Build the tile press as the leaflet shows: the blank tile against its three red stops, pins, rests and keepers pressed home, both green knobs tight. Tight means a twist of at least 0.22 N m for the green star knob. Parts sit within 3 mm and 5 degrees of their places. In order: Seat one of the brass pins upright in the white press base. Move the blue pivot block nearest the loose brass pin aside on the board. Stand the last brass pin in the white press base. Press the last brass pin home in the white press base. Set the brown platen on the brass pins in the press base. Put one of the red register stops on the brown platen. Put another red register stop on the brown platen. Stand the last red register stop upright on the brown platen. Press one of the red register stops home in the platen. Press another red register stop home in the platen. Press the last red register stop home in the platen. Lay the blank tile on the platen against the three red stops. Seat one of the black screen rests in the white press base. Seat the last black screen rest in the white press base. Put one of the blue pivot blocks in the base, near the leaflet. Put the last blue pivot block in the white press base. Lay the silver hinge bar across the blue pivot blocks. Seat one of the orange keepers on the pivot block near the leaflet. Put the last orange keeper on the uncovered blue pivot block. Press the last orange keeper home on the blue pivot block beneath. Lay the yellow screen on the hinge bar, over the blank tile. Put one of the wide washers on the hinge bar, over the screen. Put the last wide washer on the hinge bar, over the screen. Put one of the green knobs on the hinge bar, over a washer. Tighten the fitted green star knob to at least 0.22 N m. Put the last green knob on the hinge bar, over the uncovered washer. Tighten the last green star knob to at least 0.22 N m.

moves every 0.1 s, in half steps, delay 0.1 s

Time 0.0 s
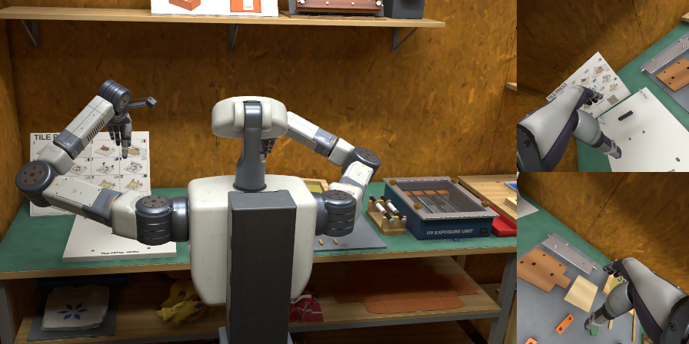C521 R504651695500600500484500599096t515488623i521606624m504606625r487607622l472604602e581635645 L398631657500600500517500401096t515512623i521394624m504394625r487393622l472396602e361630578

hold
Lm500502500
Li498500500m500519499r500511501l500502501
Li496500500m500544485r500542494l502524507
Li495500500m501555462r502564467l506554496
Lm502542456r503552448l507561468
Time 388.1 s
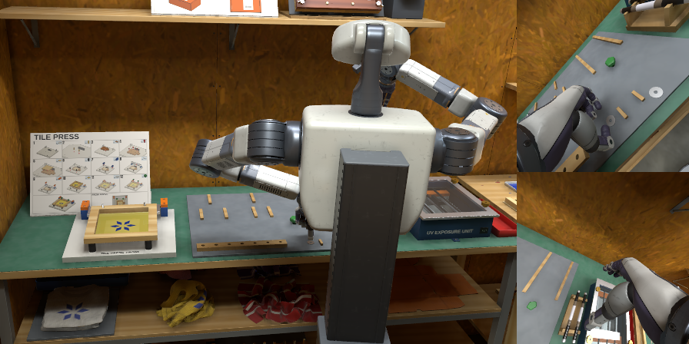C521 R599607701500600500504500600096t515488623i521606624m504606625r487607622l472604602e665591636 L547700653500600500490500400020t516478606i517428607m506456574r490460566l479461560e465628634

L497512499
L497524499
L497530499500502500500
L500526500
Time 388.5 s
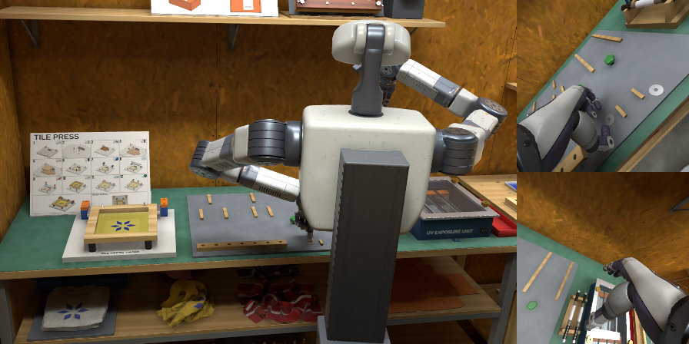C521 R599607701500600500504500600096t515488623i521606624m504606625r487607622l472604602e665591636 L547703653500600500490500400020t516478606i517428607m506456574r490460566l479461560e465629634

L500522500
L500518500
L500512500
L500506500
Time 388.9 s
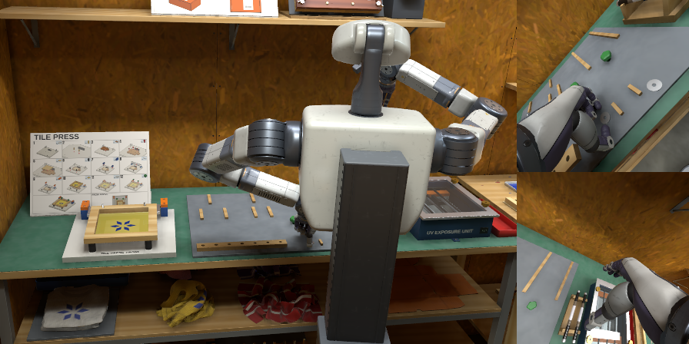C521 R599607701500600500504500600096t515488623i521606624m504606625r487607622l472604602e665591636 L547707653500600500489500401020t516478606i517428607m506456574r490460566l479461560e465632633

hold
Lt501495500i500505500
hold
hold
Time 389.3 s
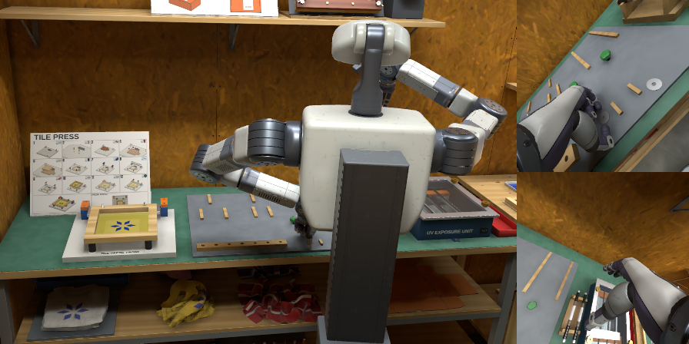C521 R599607701500600500504500600096t515488623i521606624m504606625r487607622l472604602e665591636 L547707653500600500490500401017t517476606i517431607m506456574r490460566l479461560e465632633

Li500505500
Lt500499500
Lt500498500i500505500
Lt500497500i500505500
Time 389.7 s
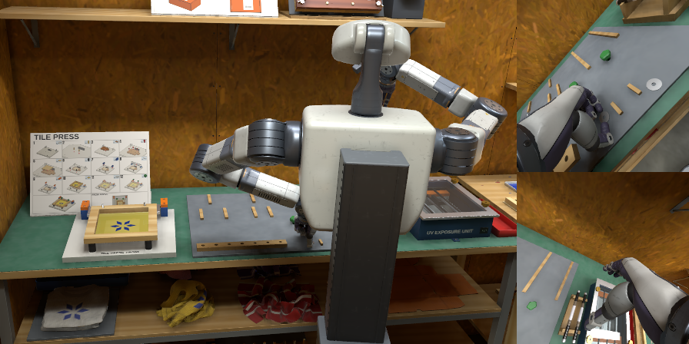C521 R599607701500600500504500600096t515488623i521606624m504606625r487607622l472604602e665591636 L547707653500600500490500401011t517472606i518436608m506457574r490460566l479461560e465632633

Lt500496500i500505500
Li500505500
Lt500497500i500505500
Lt500497500i500505500
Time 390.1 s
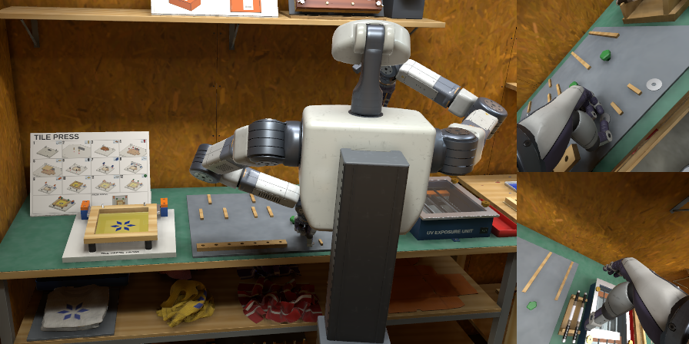C521 R599607701500600500504500600096t515488623i521606624m504606625r487607622l472604602e665591636 L547707653500600500490500401004t517468606i518441608m506457574r490460566l479461560e465632633

Lt501497500i501505500
Li501505499
Li500502499
Lt500496498i501504497m500500498r500500498l500500498
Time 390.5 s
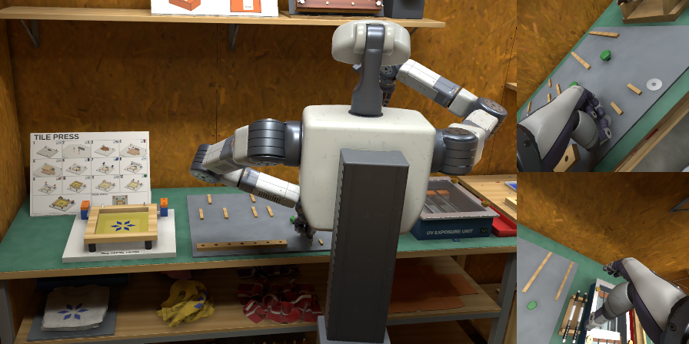C521 R599607701500600500504500600096t515488623i521606624m504606625r487607622l472604602e665591636 L547707653500600500490500401000t518465606i519447608m506457574r490460566l479461560e465632633

Lt500494497i501506496m500500497r500500497
Lt500494497i501506497m500500497l501500497
Lm500500497r500500497l501499497
Lt500498502i500499502m500500503r500500503l500500502
hold
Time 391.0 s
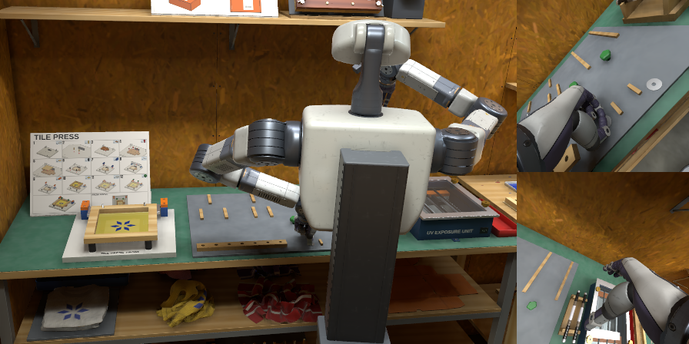C521 R599607701500600500504500600096t515488623i521606624m504606625r487607622l472604602e665591636 L547707653500600500490500401000t518462604i520450606m506457571r490460563l479460557e465632633

Lt500497502
Lt500501500i499496500
Lt500513500i498484500
L500502500500498500500t499517501i497481500
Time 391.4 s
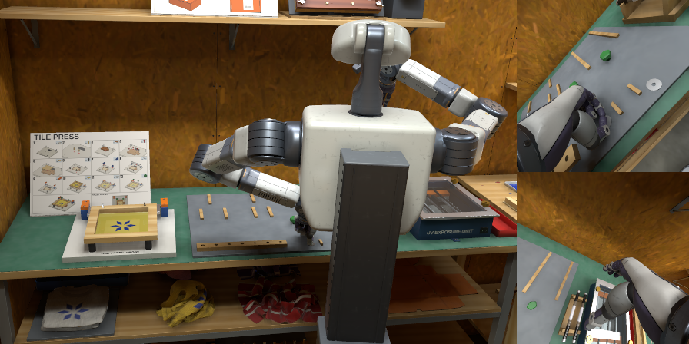C521 R599607701500600500504500600096t515488623i521606624m504606625r487607622l472604602e665591636 L547707653500600500489500401000t518460607i519448608m506457574r490460566l478461560e465632633

L500490500t499515500
L500476500t499511500
L500464500t500505500
L500462500t500501500
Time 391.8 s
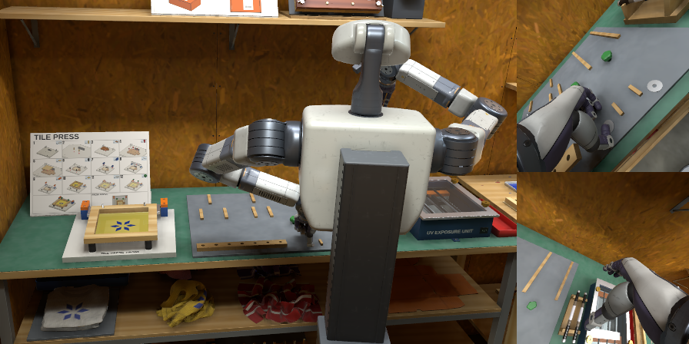C521 R599607701500600500504500600096t515488623i521606624m504606625r487607622l472604602e665591636 L547705653500600500490500400019t517478607i517429608m506457574r490460566l478461560e465631633

L500472500t500498500
hold
hold
hold
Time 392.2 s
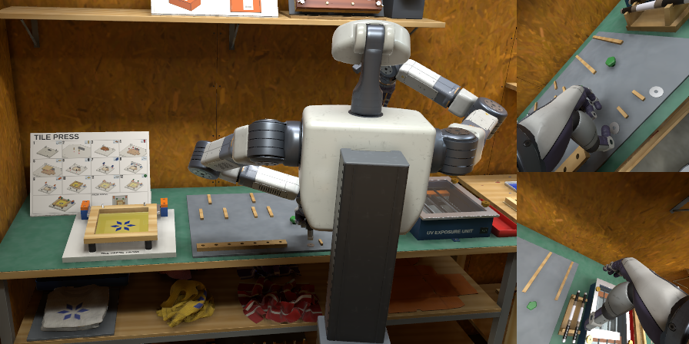C521 R599607701500600500504500600096t515488623i521606624m504606625r487607622l472604602e665591636 L547700653500600500490500400020t517478607i517429608m506457574r490460566l478461560e464629633

hold
L498500483
L498500470501500502500e499504498
L497500472
hold
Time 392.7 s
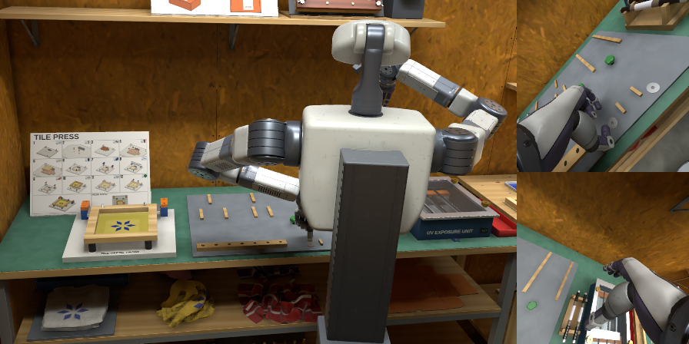C521 R599607701500600500504500600096t515488623i521606624m504606625r487607622l472604602e665591636 L547700650500600500490500400020t517478606i517429608m506457574r490460566l478461560e464630633

L499500498
hold
hold
L501514497
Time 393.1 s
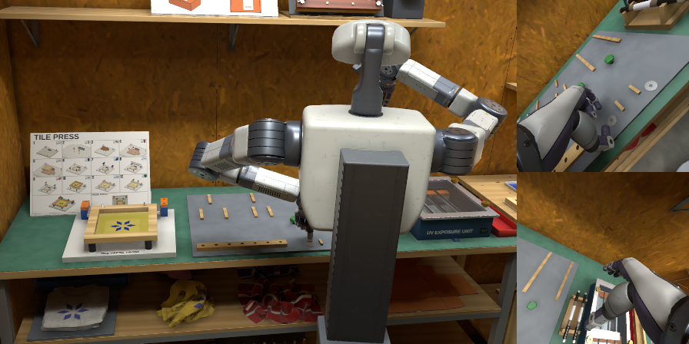C521 R599607701500600500504500600096t515488623i521606624m504606625r487607622l472604602e665591636 L547700649499600500490500400020t517478606i517429608m506457574r490460566l478461560e464630633

L500526496499500498500
L500530496
L499526498
L500522500
